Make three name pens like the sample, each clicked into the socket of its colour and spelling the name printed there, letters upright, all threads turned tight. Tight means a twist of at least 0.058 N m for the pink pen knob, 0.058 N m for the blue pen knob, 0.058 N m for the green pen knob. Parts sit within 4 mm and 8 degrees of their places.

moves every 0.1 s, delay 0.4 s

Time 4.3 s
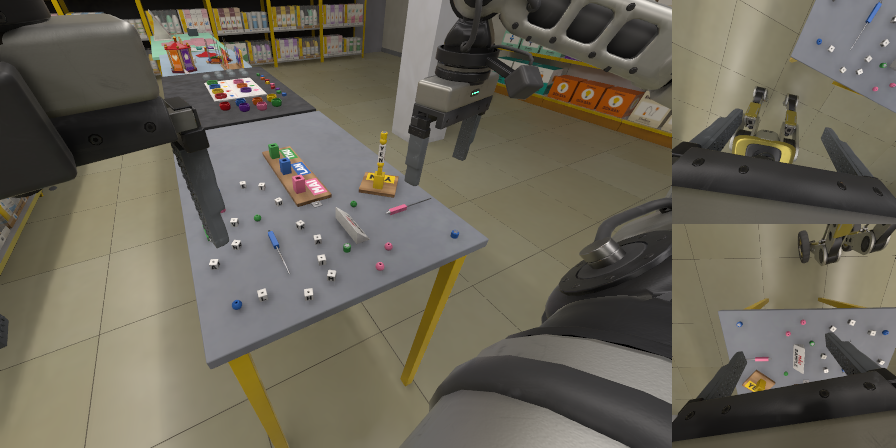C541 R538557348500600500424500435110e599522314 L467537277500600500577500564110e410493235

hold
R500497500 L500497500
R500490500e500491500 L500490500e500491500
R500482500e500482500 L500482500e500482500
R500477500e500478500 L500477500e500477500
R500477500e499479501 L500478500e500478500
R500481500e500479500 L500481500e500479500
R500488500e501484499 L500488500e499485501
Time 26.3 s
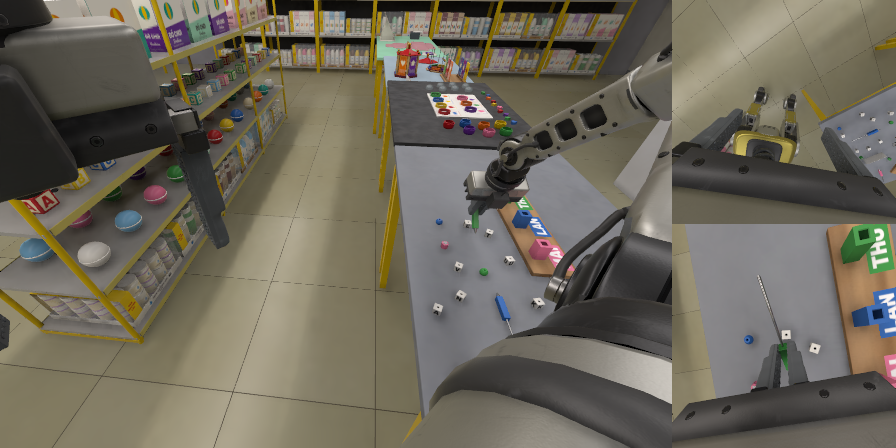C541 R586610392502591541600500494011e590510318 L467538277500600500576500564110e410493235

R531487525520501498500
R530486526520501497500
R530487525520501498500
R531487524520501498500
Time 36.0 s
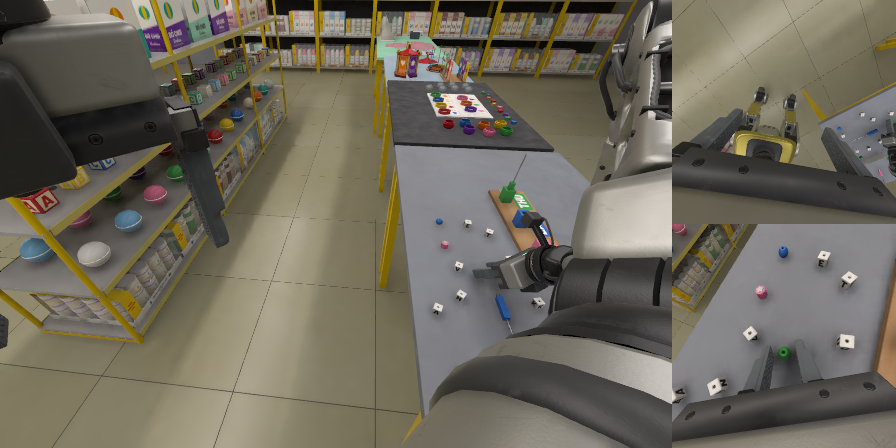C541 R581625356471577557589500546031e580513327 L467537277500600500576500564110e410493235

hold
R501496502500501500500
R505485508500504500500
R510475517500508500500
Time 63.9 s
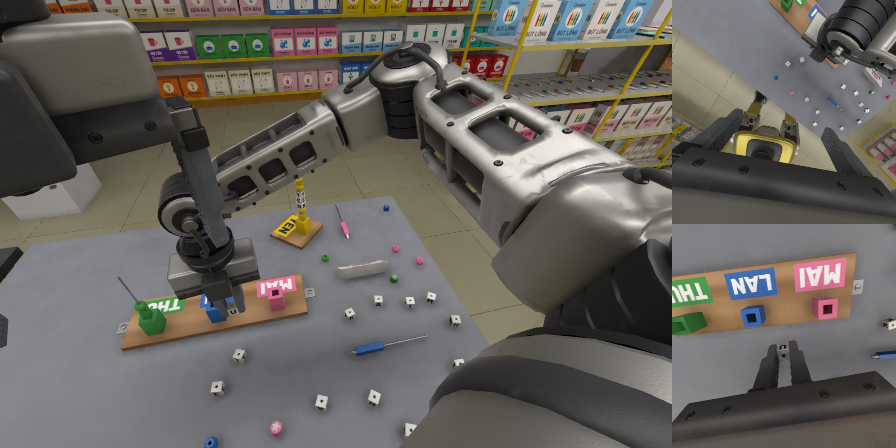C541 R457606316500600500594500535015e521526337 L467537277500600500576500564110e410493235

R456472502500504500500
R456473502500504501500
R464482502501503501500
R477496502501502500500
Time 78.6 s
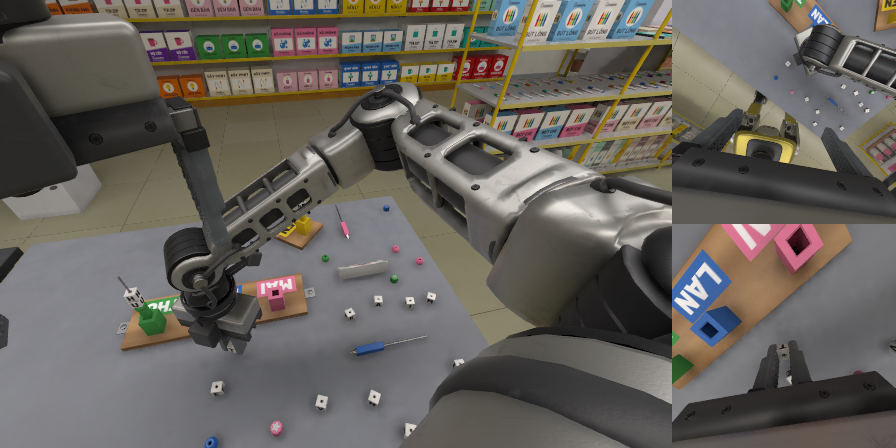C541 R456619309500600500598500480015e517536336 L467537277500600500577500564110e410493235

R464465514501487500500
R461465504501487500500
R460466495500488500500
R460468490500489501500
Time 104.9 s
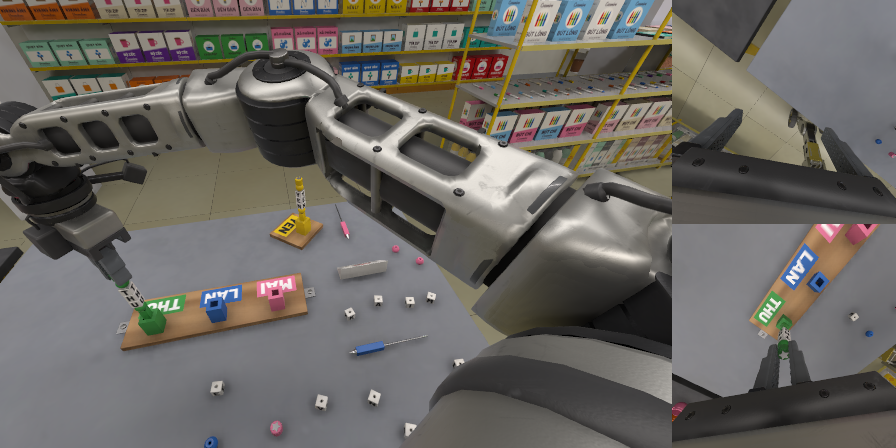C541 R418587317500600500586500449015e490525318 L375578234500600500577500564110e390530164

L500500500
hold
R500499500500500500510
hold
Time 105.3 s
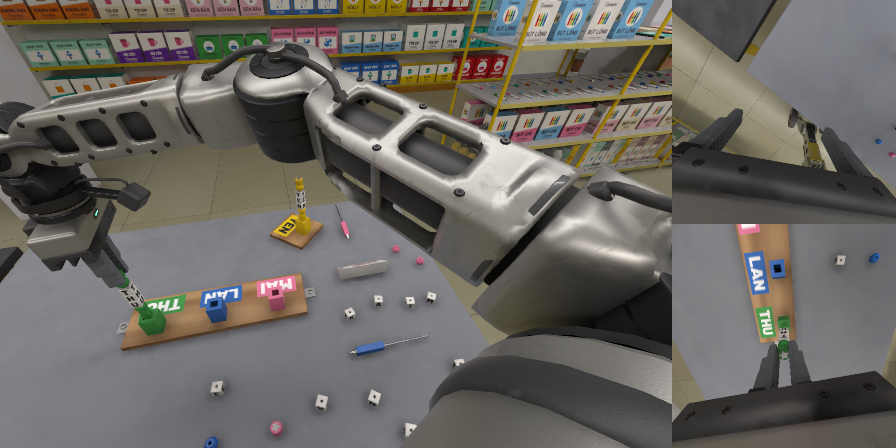C541 R418587317500600500535500406015e490523318 L375578234500600500577500564110e390530164

hold
hold
R500501500500496500500
R500501500500477500500
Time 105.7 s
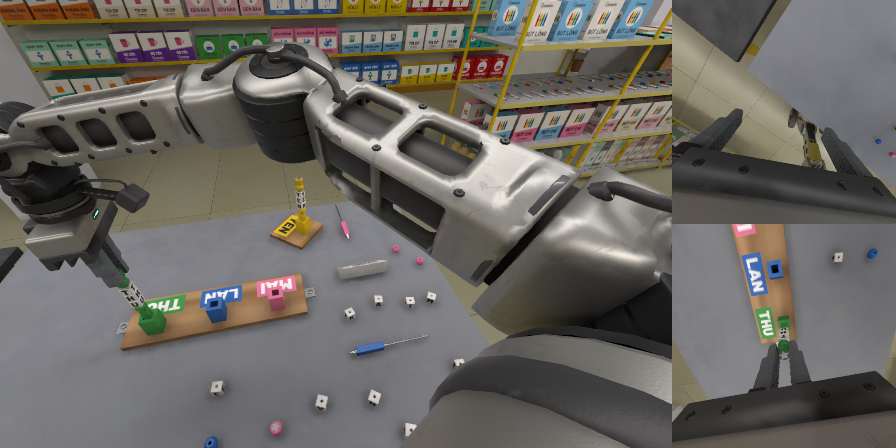C541 R418587317500600500531500405025e490523318 L375578234500600500577500564110e390530164

R500501500500456500500
R500500500500446500500
R500500500500444500500
R500500500500444500500
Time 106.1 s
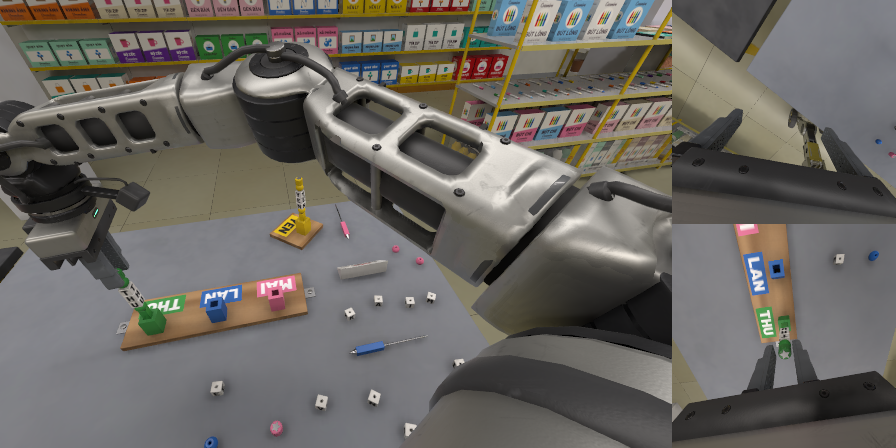C541 R418587317500600500537500407025e490523318 L375578234500600500577500564110e390530164

R500500500500444500500
R500500500500444500500
R500500500500444500500
R500500499500443500500
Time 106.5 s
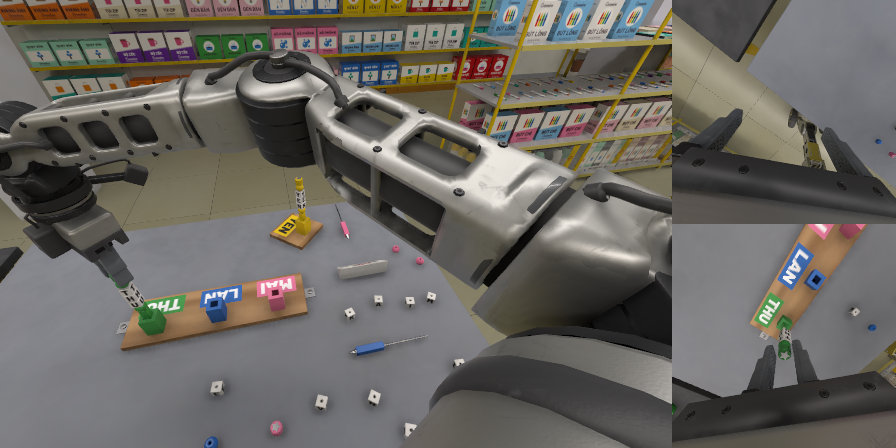C541 R418587317500600500592500460025e490525318 L375578234500600500577500564110e389530164

R500500500500443500500
R500500500500444500500
R500500500500444500500
R500500500500444500500
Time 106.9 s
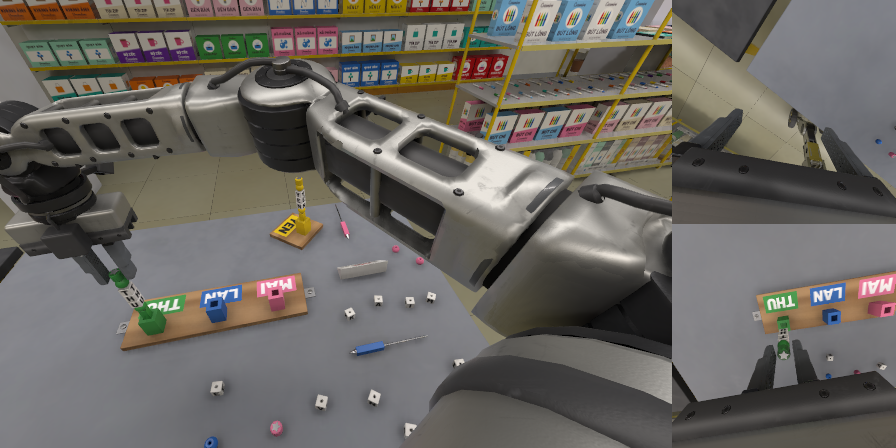C541 R418587317500600499591500541025e490526318 L375578234500600500577500564110e390530164

R500500500500444500500
R500500500500444501500
R500500500500443501500
R500500500500444500500
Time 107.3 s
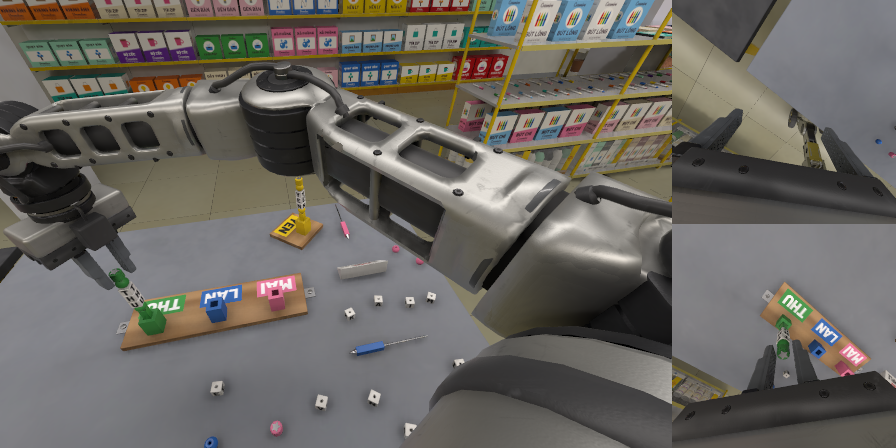C541 R418587317501600500541500591025e489528318 L375578234500600500577500564110e390530164

R500500500500444499500
R500500500500444500500
R500500500500444500500
R500500500500444500500
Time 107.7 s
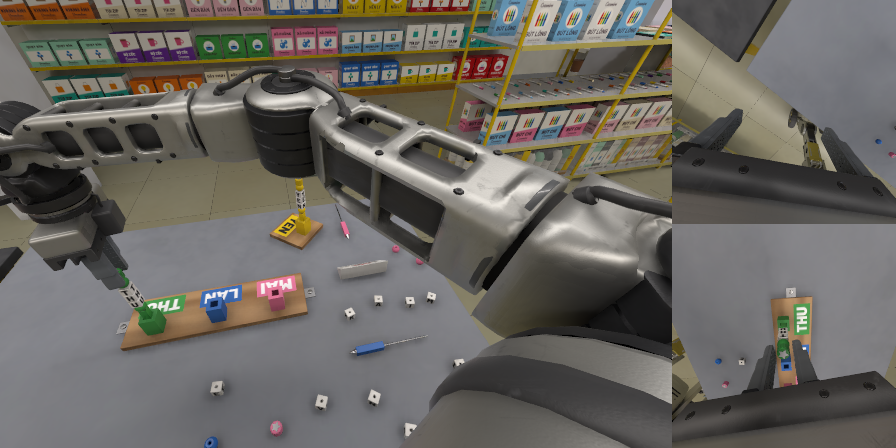C541 R418587317500600500460500592025e490528319 L375578234500600500577500564110e389530164

R500500500500443500500
R500500500500443500500
R500500500500444500500
R500500500500444500500
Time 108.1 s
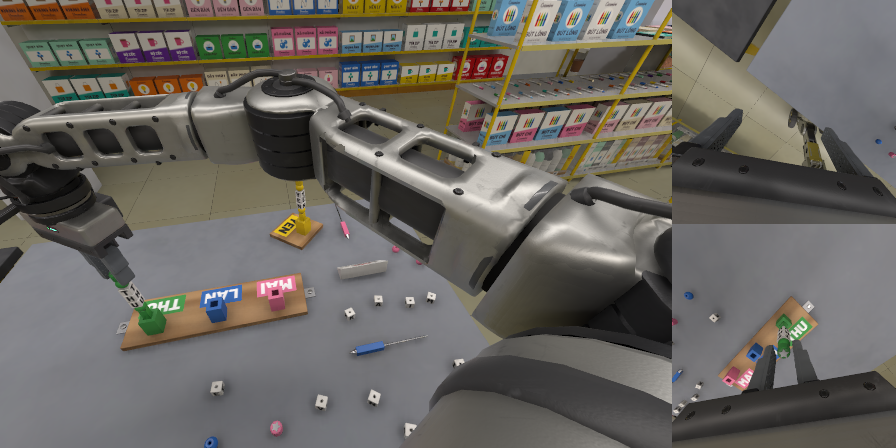C541 R418587317500600500406500533025e490529319 L375578234500600500577500564110e389530164

R500500500500444500500
R500500500500444500500
R500500500500448500500
R500500501500467500500
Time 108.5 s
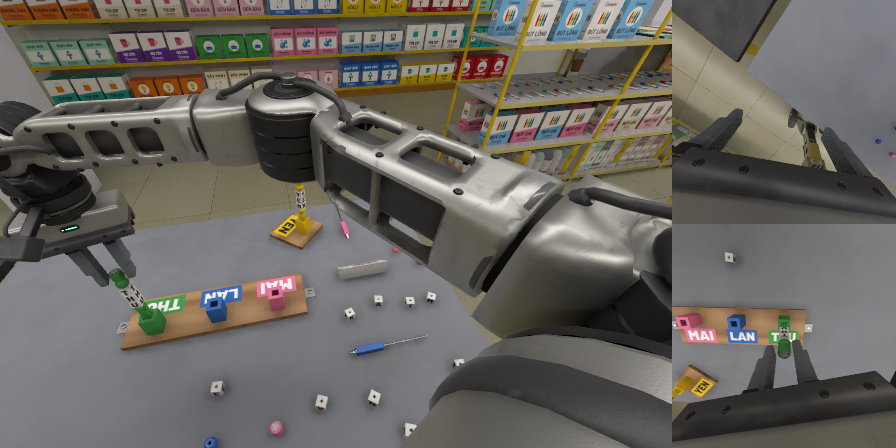C541 R418587317500600500412500452025e490530319 L375578234500600500577500564110e389530164

R500500500500487500500
R500500500
hold
R500500500500501500476
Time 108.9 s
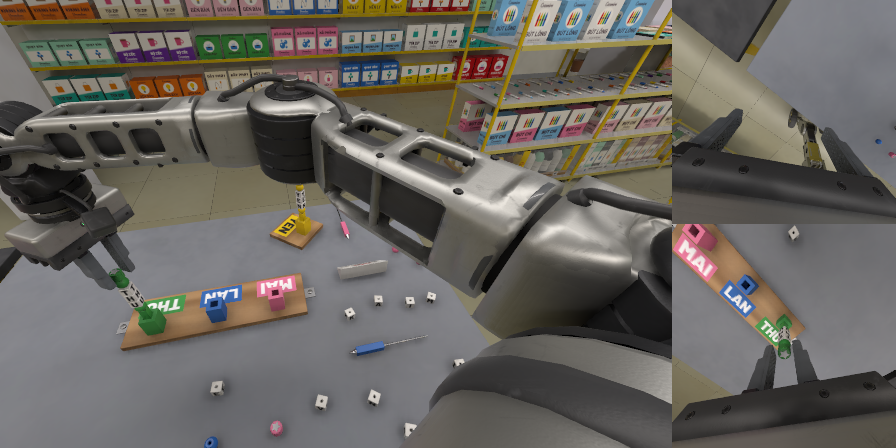C541 R418587317500600500480500402025e490531319 L375578234500600500577500564110e390530164

hold
hold
hold
R500500501500504500500
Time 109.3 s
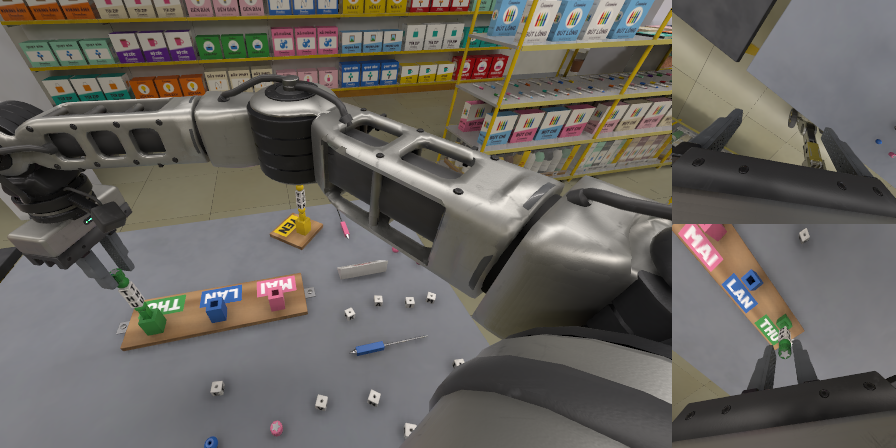C541 R418587317500600500485500401025e490531319 L375578234500600500577500564110e390530164

R500500501500523500500
R500500501500544500500
R500500501500554500500
R500500501500556500500e501495500
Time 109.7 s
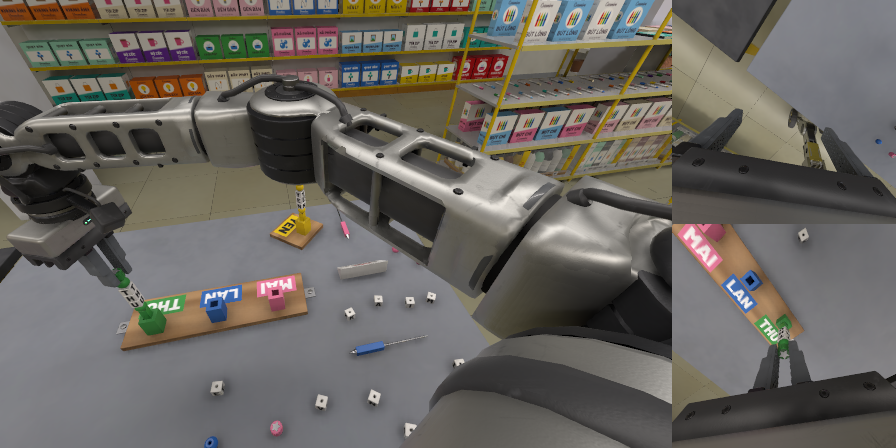C541 R418587317500600500485500401015e490531319 L375578234500600500577500564110e390530164

R500500501500556500500
R500500500500556500500
R500500500500556500500
R500500501500556500500
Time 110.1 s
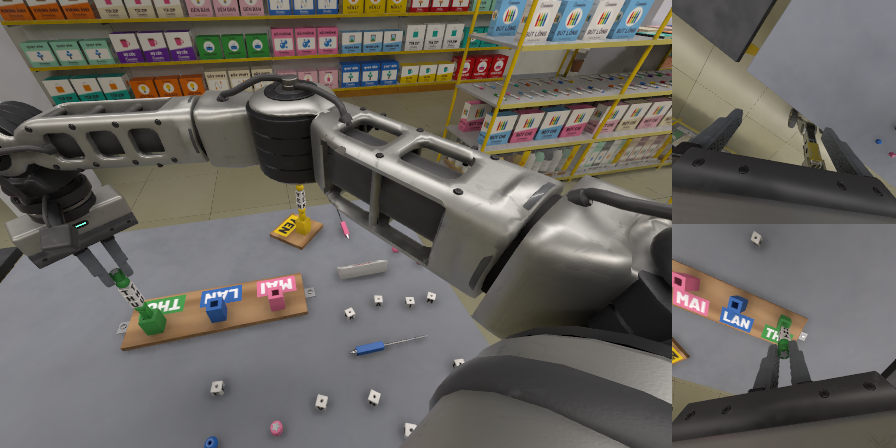C541 R418587317500600500429500430015e490531319 L375578235500600500577500564110e390530164

R500500501500556500500
R500500501500557500500
R500500500500557500500
R500500500500556500500
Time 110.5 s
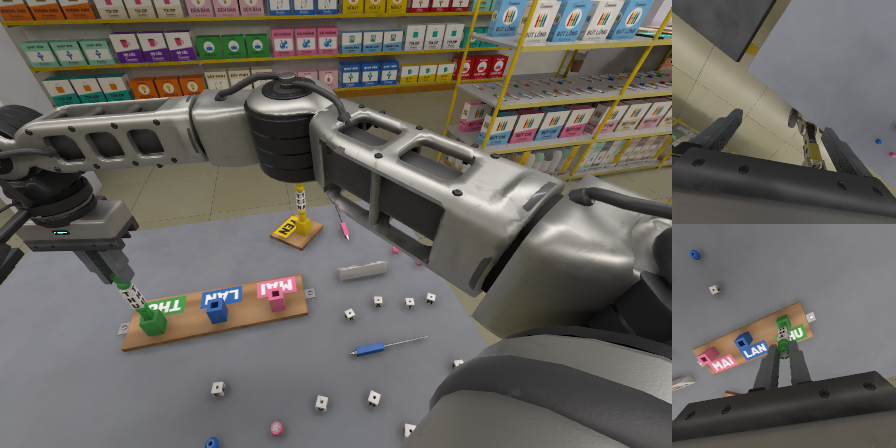C541 R418588317500600500400500495015e490530319 L375579234500600500577500564110e390531164

R500500500500556500500
R500500501500556500500
R500500501500556500500
R500500500500557500500
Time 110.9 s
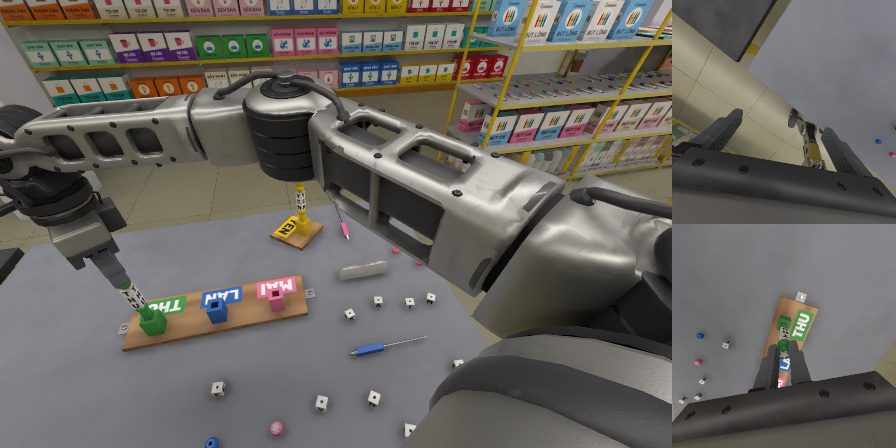C541 R418588317500600500437500577015e490529319 L375579234500600500577500564110e390531164

R500500500500557500500
R500500501500556500500e500494499
R500500501500556500500
R500500501500556500500
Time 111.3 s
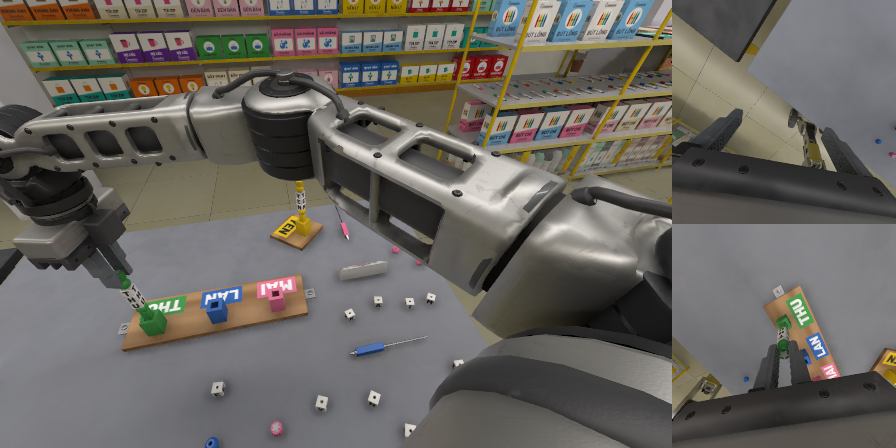C541 R418588317500600500514500599015e490529319 L375579234500600500577500564110e390531164

R500500501500556500500
R500500501500557500500
R500500500501557500500
R500500500501556500500
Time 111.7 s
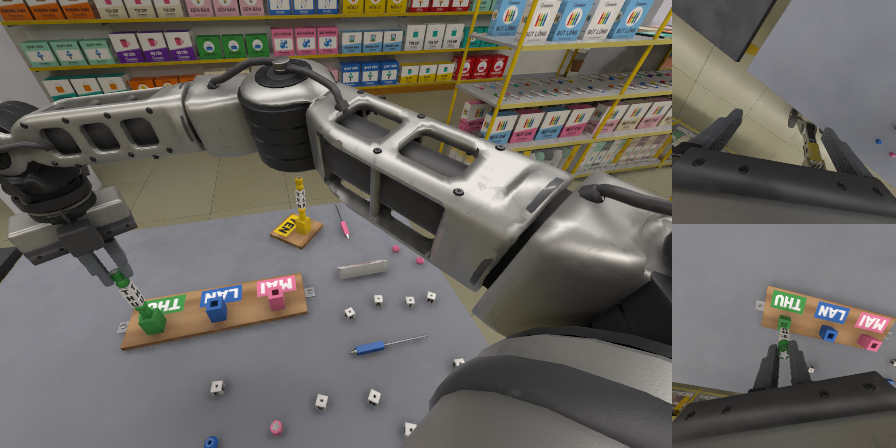C541 R418587317500600499583500556015e490526318 L375578235500600500577500564110e390530164

R500500501500556500500
R500500501500556500500
R500500501500556500500
R500500501500553500500
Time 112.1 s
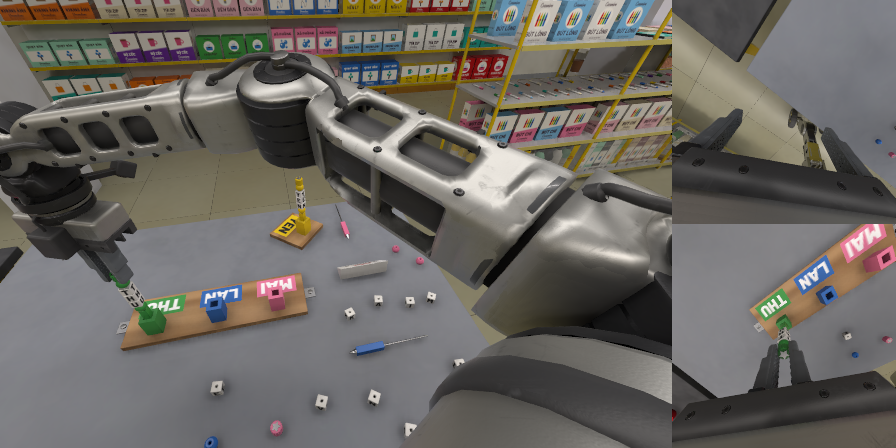C541 R418587317500600500597500477015e490525318 L375578235500600500577500564110e390530164

R500500501500534500500
hold
hold
hold
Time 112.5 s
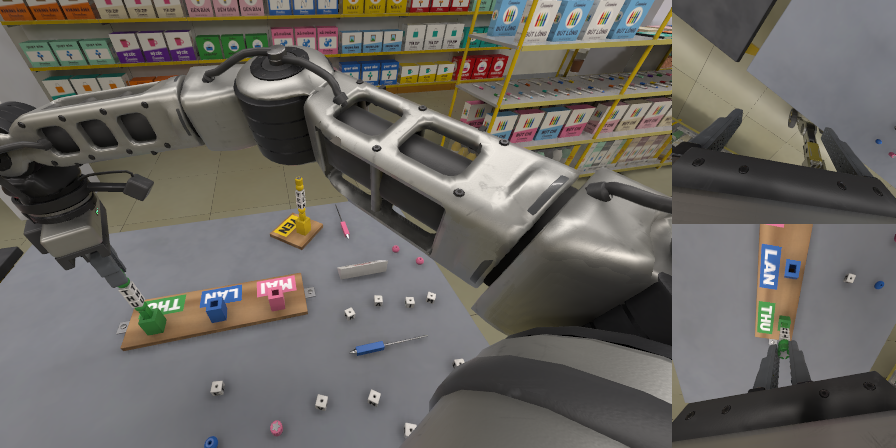C541 R418587317500600500549500413015e490524318 L375578235500600500577500564110e390530164

R500500500500500500510
hold
R500500500
hold
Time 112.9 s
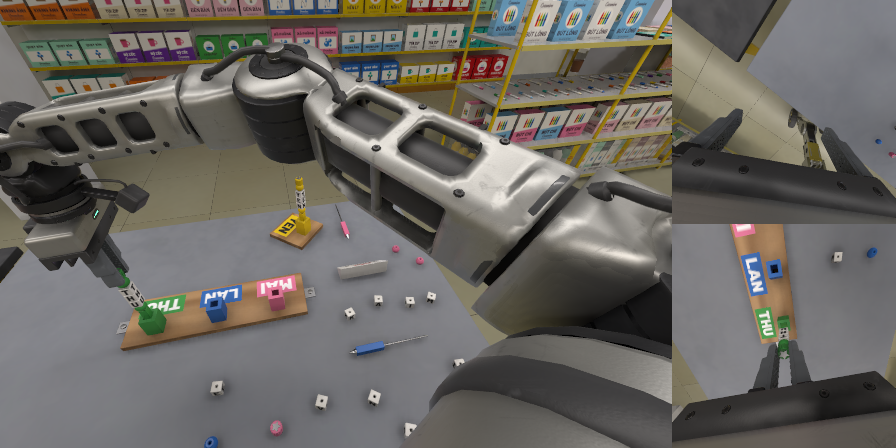C541 R418587317500600500531500405015e489524318 L375578235500600500577500564110e390530164

R500500500500487500500
R500500500500465500500
R500501500500449500500
R500500499500444500500
R500500500500444500500
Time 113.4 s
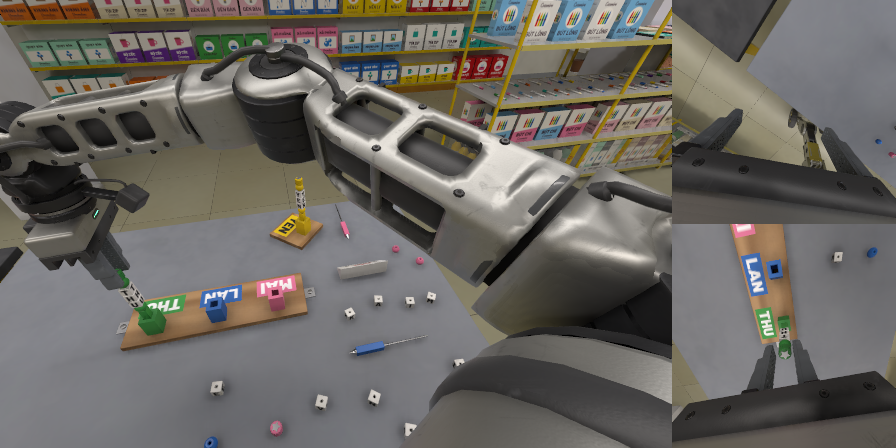C541 R418587317500600500530500405025e489523318 L375578234500600500577500564110e389530164

R500500500500444500500
R500500500500444500500
R500500500500444500500
R500500500500444500500
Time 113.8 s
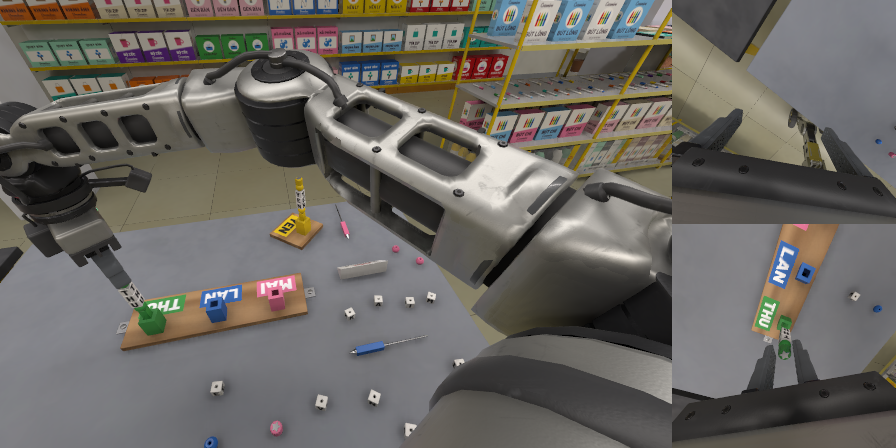C541 R418587317500600500575500434025e489525318 L375578234500600500577500564110e389530164

R500500500500443501500
R500500500500443501500
R500500500500444500500
R500500500500444500500
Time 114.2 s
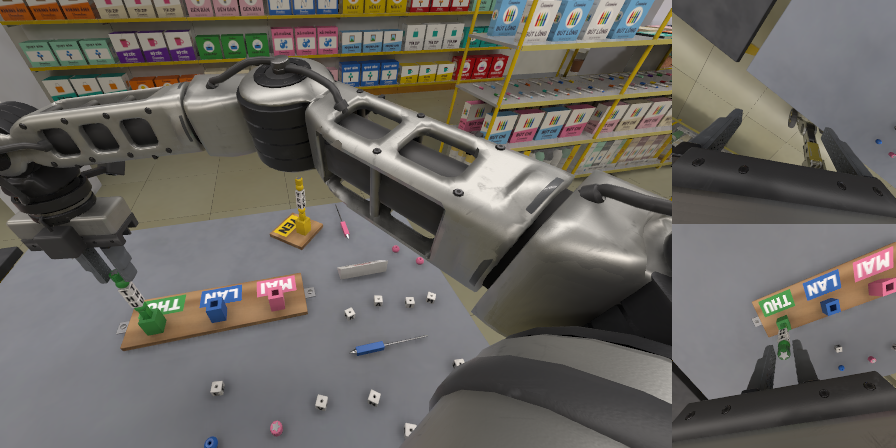C541 R418587317500600500599500511025e489526318 L375578234500600500577500564110e390530164

R500500500500444500500
R500500500500444500500
R500500500500444500500
R500500500500443500500
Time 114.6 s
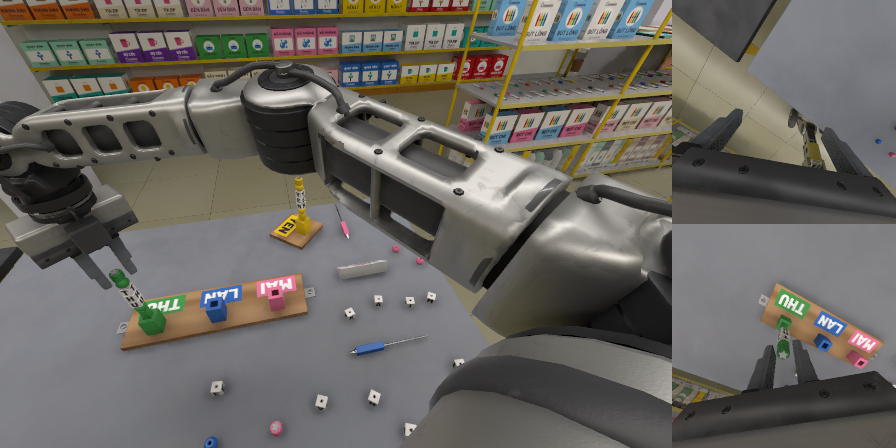C541 R418587317500600500550500586025e490527319 L375578234500600500577500564110e389530164

R500500500500443500500
R500500500500444500500
R500500500500444500500
R500501500500444500500
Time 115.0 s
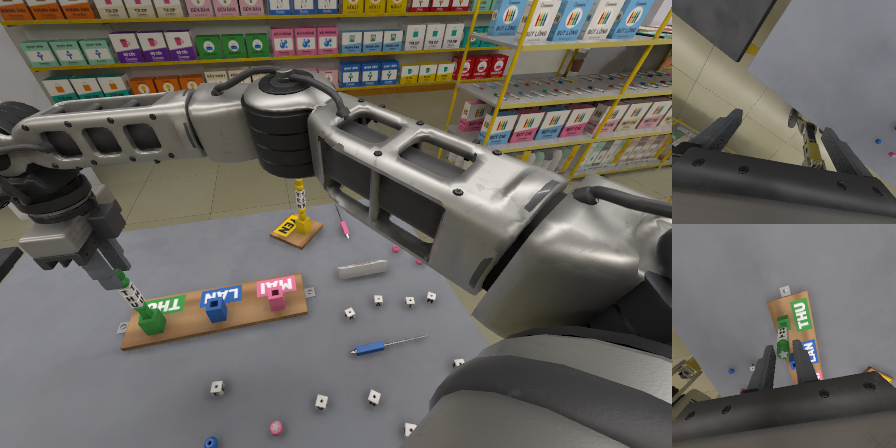C541 R418587317500600500470500596025e490528319 L375578234500600500577500564110e390530164

R500501500500444500500
R500500500500444500500
R500499500500444500500
R500500500500444500500
